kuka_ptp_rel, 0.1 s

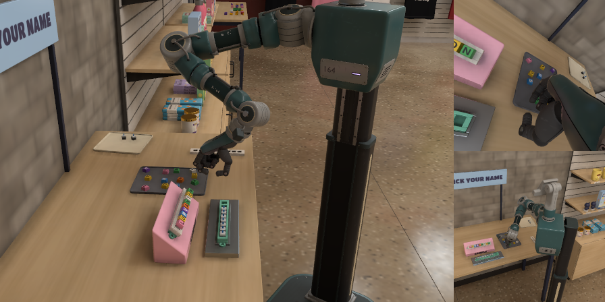R joints 67 58 -111 132 33 -105 155, 345 -247 59, 4 -1 -100, 34 -94 2, 10, tips 18 29 106, 18 65 108, 6 43 74, -10 40 66, -21 39 60. Torso joints 774. Base. Camera 1329 456 678, -76 -51 -41, -56 83 2

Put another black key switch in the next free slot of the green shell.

PTP_REL {A1 0.19, A2 4.64, A3 -0.57, A4 0.47, A5 -0.31, A6 2.06, A7 -0.02}
GRIP(10.0)
